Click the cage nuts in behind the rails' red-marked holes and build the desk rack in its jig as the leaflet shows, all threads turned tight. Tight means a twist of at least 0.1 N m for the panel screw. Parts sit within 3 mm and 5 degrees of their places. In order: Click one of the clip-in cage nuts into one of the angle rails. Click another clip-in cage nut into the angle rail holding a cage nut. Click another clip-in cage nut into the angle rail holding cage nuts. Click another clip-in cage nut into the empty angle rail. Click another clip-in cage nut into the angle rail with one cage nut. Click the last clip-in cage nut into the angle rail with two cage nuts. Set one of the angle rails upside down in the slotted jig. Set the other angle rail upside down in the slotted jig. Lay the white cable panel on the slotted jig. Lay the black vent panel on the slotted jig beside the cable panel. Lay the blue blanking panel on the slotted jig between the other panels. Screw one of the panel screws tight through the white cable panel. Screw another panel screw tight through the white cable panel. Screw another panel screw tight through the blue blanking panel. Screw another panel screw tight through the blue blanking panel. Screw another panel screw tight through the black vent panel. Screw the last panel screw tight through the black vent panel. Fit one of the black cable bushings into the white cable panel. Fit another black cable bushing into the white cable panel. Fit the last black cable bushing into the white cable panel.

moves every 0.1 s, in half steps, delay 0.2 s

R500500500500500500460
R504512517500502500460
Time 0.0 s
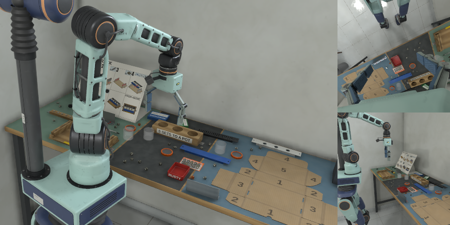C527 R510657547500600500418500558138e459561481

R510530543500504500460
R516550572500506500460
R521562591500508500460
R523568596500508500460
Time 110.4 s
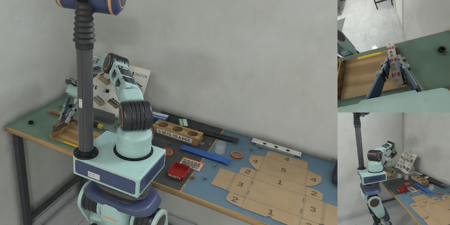C527 R390721641470573439409497541026e456636616

R499508502
hold
hold
R499504502
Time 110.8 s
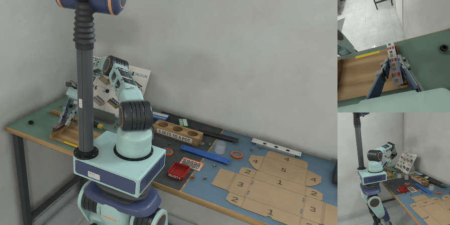C527 R390723641470573439409497541026e455639616

R500504500503500499516
hold
R500500500
hold
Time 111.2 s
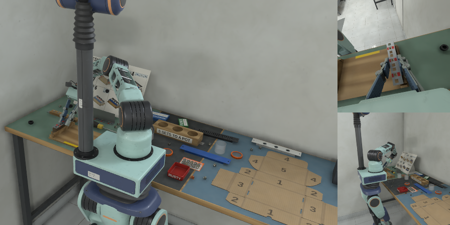C527 R390724641470573439409497541029e455638616

R500494500
R500474500
R500456500
R500468500
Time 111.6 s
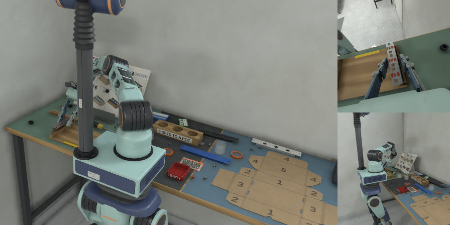C527 R390723641470574439409497541042e455637616

R500488500
hold
hold
R511482509509490499488
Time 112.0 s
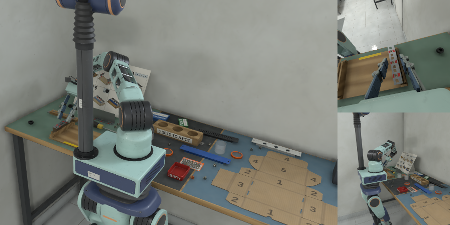C527 R390717641470574440409497541042e456633616

R522464520520478500500
R534466532533464499500
R546484541542456498500
R551494549548450499500
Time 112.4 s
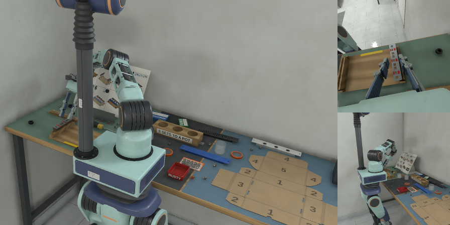C527 R392714644475578443406494533030e456629615

R555498551550448499500
R553500548551448502500e529416471
R555500551552450506500
R555498551549450512500
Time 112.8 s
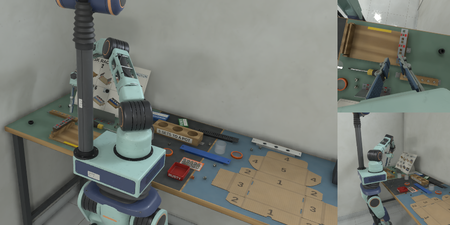C527 R402712653492594467401490495030e456614610

R553498550547450517500
R551498549545450523500
R551500549541450526500
R549502549539450531500
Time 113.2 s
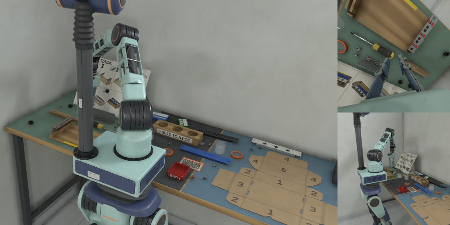C527 R415712666487599504414491450030e472595603

R546502545536450532500
R548508546536450534500
R542516544534452534500
R535528536526464526500
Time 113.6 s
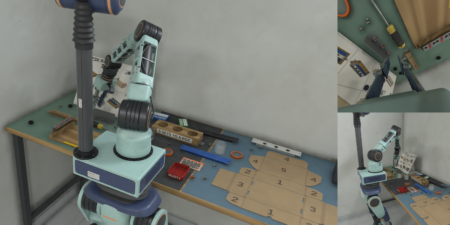C527 R425712674464591521437493423030e493596604

R523536523516478518500
R505528509508490508500
R501514503503498503500
R500502500
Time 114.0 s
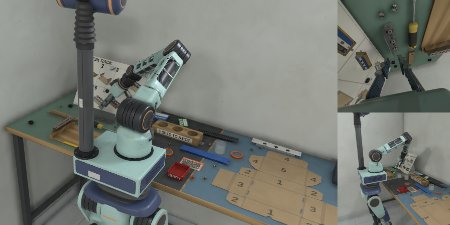C527 R432717682442578524460499408030e521616608

R501502498500500500500
hold
hold
hold
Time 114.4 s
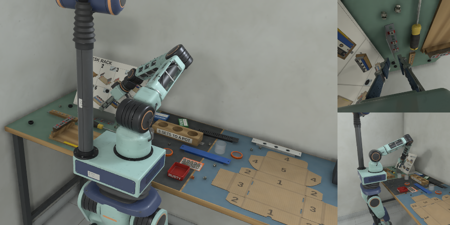C527 R433719682441577525461500408030e523618608

R501522498500500500492
R501544498
R501552498
R502546501
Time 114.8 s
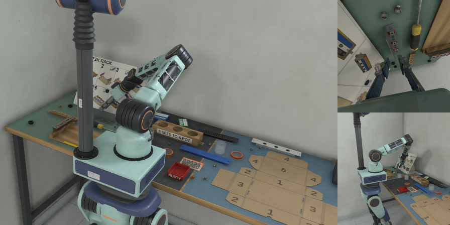C527 R432720682441577525462500408027e522619608

R502528501
R500510500
hold
hold
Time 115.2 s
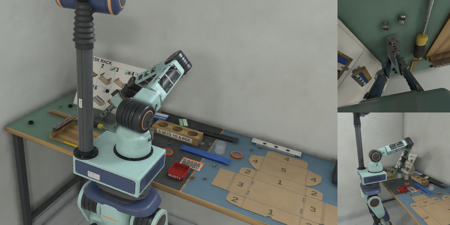C527 R433730682441577525462500408022e523626611

hold
R500500500500500500478
hold
hold
hold
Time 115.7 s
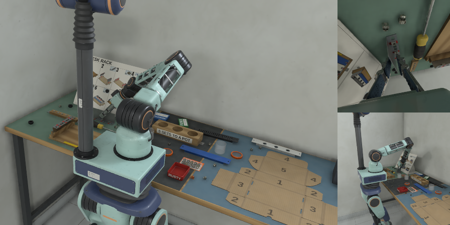C527 R433730682441577525462500408020e522626611

hold
hold
hold
hold
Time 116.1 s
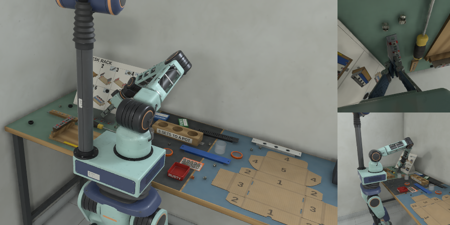C527 R433730682441577525462500408001e522626611

R500464500
R500426500
R501396498499504497500
R499388491493510495500
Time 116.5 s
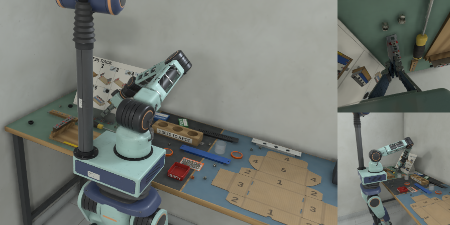C527 R433728682441577525462500408001e523624610

R495406476484524487500
R491436459474540480500
R490468452467550475500
R492486451463554474500
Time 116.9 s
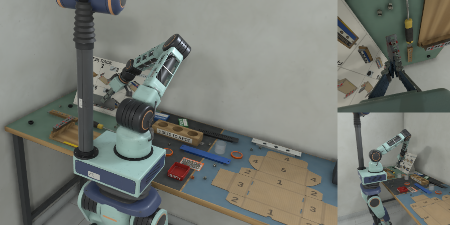C527 R433706679447581526453497412001e516603603

R493496449463556474500
R491498449463558474500e398478484
R492498447461556475500
R493500445458556480500
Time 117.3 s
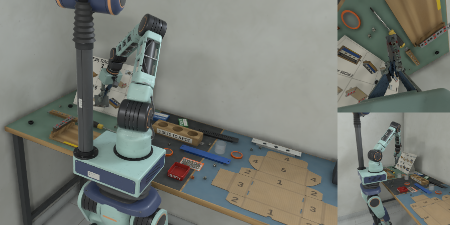C527 R430702668472594518422489438001e490586595

R491502444456556486500
R489502443456556490500
R487502443456556497500
R489500443455556503500
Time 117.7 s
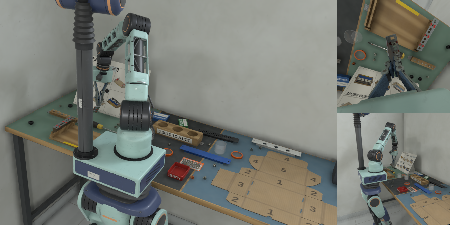C527 R428701655491599492402489485001e475588597

R488500445455556509500
R488498445456556512500
R486500444456556516500
R486500446458554517500
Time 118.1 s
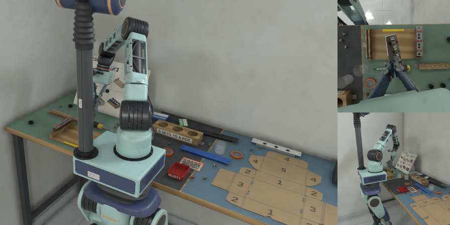C527 R425701643479592466405489530001e478593601

R487506449459554520500
R488514452460554518500
R491532459468542515500
R494550472478530510500
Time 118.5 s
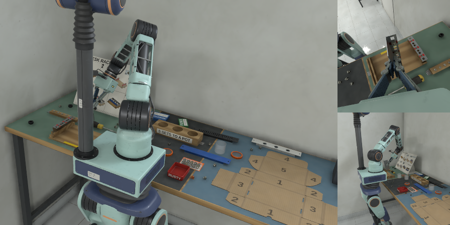C527 R422702633455577455424493564001e486594603

R497562486489514506500
R500562496
R500546500
R500526500
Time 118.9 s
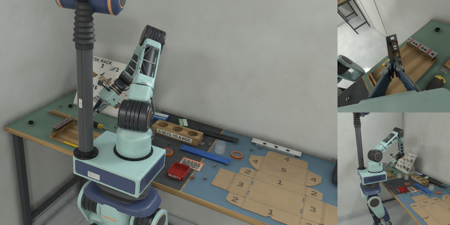C527 R421711626438564455441500581001e494601607

R501516498
R500516500
R502510501
hold
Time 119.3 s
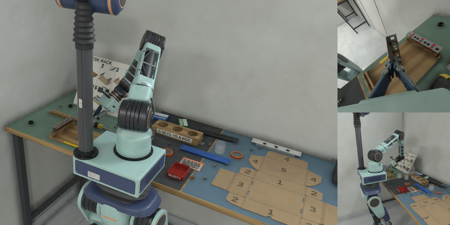C527 R421719626438564455441500581001e493607611

R502508501501502498500
hold
hold
R502506501
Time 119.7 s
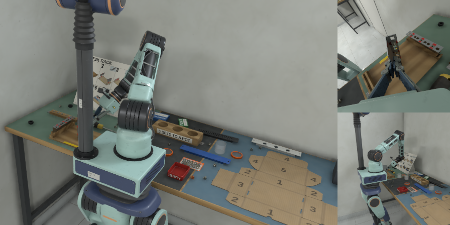C527 R421719626438564455441500581001e494607611

R502502501501500498516
hold
hold
hold
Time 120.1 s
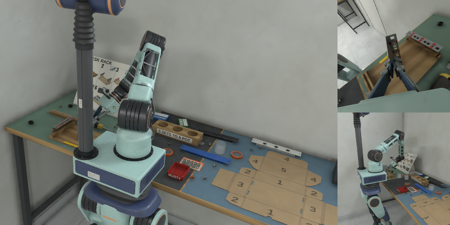C527 R421719626438564455441500581009e494606611

R499500502500500500534
R494500508
R488500514501500498500
R487500510510500487500
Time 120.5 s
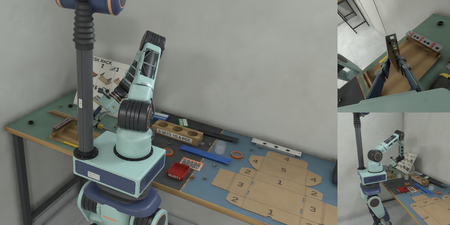C527 R421720627438564455441500581033e494606611

R488500502520500472500
R488500493532500455500
R487502490538500445500
R487502490543500440500e377420410
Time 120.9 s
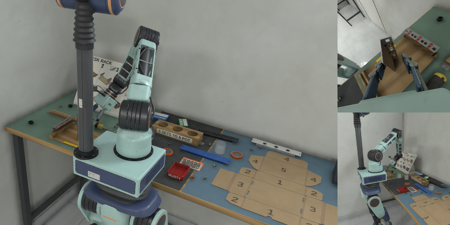C527 R418720628448577462442500581056e487601608

R488500493543500440490e383442412
R487498495540498445500e393464419
R487498495538498451500e395484424
R490498494535500452500e391500424
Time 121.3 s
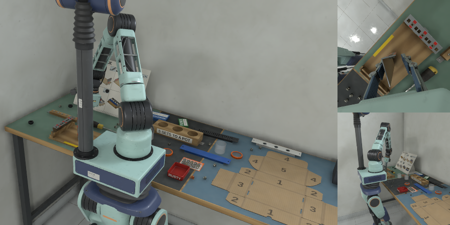C527 R416720626486598489442501581049e463585591

R490498494536500450500e381514418
R488498493537500448500e376532413
R488498493538500446500
R488496493542500442500
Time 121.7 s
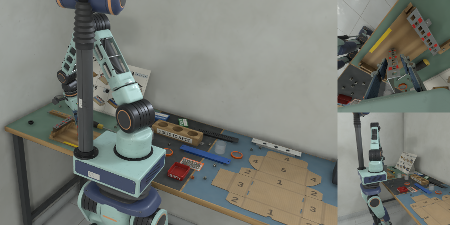C527 R413720624521597515441500581046e440584575

R488496493539500447500
R490496494533498457500
R495498496522498474500
R499500497509500489500
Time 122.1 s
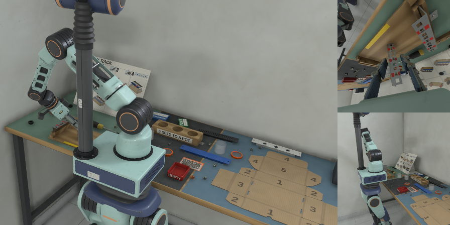C527 R410719623554575539442500581046e416598558

R502500501
hold
hold
hold
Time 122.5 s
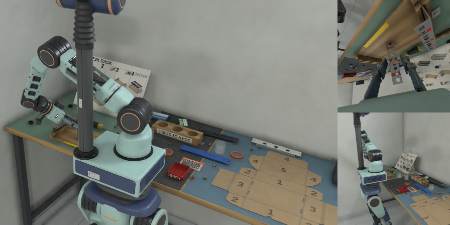C527 R410719622560567543442500581046e410605553

hold
R503502499498498499500
R503504497498496499500
hold
R500500500
hold
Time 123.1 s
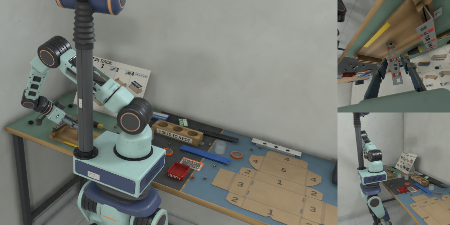C527 R410719622560567544441501580046e410605553

R500500500500500500460
R500500500500500500460
R500500500500500500460
R500500500500500500461
hold
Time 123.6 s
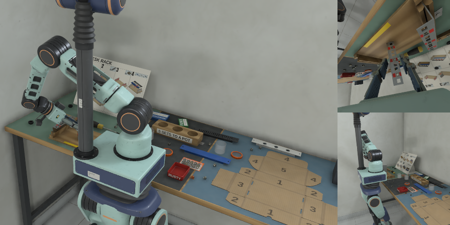C527 R410719622559567544440500580039e410605553

hold
hold
hold
hold
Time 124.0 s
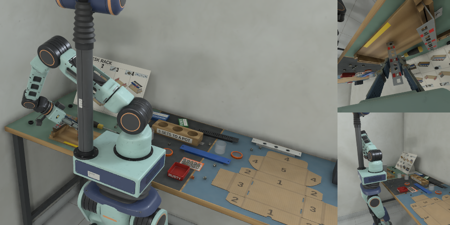C527 R410719622559567544440500580026e410605553

hold
R507474499491498507500
R516452498478494517500
R532454500464490530500
R540474497451486538500
R542484498445482542500
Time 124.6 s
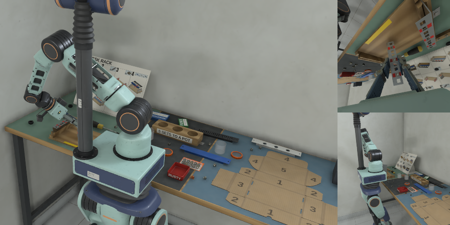C527 R412714622554574540438503578026e416596555

R540488497445482542500
R543496496445484544500e609470567
R543504496443484543500e589494567
R540508497445482544500e582518584
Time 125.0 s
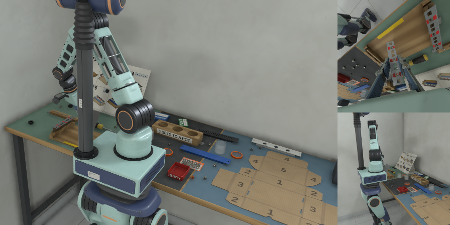C527 R421710621525596513427510567026e444579568

R539512499444482546500e586538601
R542516498444482546500
R540518497447484545500
R532516496453486539500
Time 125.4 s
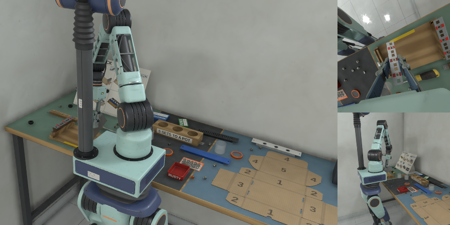C527 R430711621494596473416509553026e462581585

R525512497466490529500
R514508497480494516500
hold
hold
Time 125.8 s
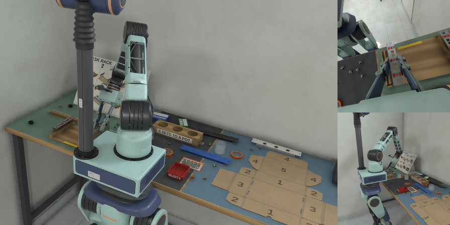C527 R437715620473577442409500542026e477597604

hold
hold
hold
hold
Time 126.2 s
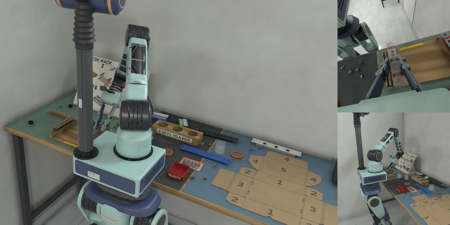C527 R438715620472574439409499541026e478599606

R519500491498500499500
R535500484
R537502485498500499500
R529508488
R514514493
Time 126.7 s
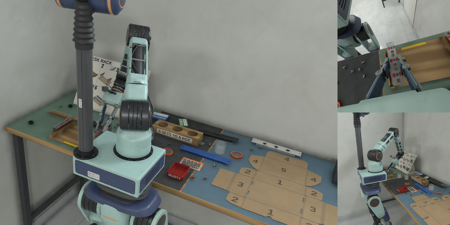C527 R441715618472574439409500541026e479598606

R505518498
R500522500
R500526500
R500528500
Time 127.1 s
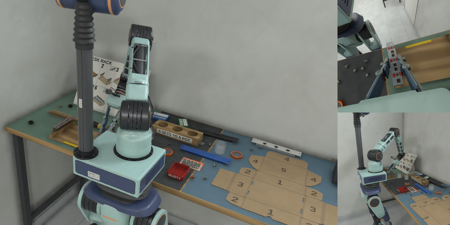C527 R445719617473574438409500541026e481600607

R500526500
R500516500
hold
hold
